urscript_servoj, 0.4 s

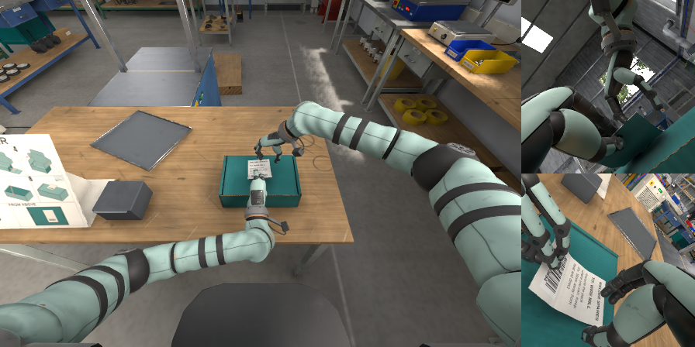R joints 71 36 -66 78 104 -60 -6, 543 -26 924, -1 0 -100, 33 94 -1, 40, tips 13 13 104, 18 65 106, 4 66 105. L joints 33 17 -71 99 83 98 -116, 470 3 921, 88 1 -48, -48 -6 -88, 0, tips 12 -33 104, 17 -41 105, 4 -41 105. Torso joints 285. Base. Head 0 48. Camera 114 0 1406, 61 0 -80, 0 -100 0
servoj([1.2413, 0.6359, -1.1589, 1.3547, 1.8217, -1.0388, -0.1111]) # right
rq_move(128) # right
set_thumb([0.013, 0.013, 0.104]) # right
set_index([0.018, 0.065, 0.106]) # right
set_middle([0.004, 0.066, 0.105]) # right
servoj([0.5758, 0.2996, -1.2381, 1.7196, 1.4430, 1.7124, -2.0215]) # left
rq_move(255) # left
set_thumb([0.012, -0.033, 0.104]) # left
set_index([0.017, -0.041, 0.105]) # left
set_middle([0.004, -0.041, 0.105]) # left
set_torso([0.285])
set_base([0.000, 0.000, 0.0000])
set_head([0.0008, 0.8364])

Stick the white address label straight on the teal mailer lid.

servoj([1.2342, 0.5274, -1.1739, 1.2518, 1.7654, -0.9960, -0.1294]) # right
rq_move(129) # right
set_middle([0.004, 0.065, 0.106]) # right
servoj([0.5642, 0.2973, -1.2428, 1.7114, 1.4655, 1.7093, -2.0172]) # left
rq_move(253) # left
set_thumb([0.013, -0.042, 0.101]) # left
set_index([0.017, -0.035, 0.103]) # left
set_middle([0.004, -0.037, 0.103]) # left
set_base([0.000, 0.000, -0.0001])
